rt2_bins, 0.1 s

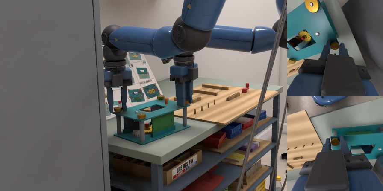R 378 -92 93, 0 0 -100, 16 99 0, 31. L 534 72 95, 0 0 -100, 76 65 0, 31. Base. Camera -204 1116 451, 51 -83 -24, -86 -51 -4

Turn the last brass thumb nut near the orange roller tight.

0 128 128 128 128 126 147 170 128 128 127 128 128 147 171 128 128 128
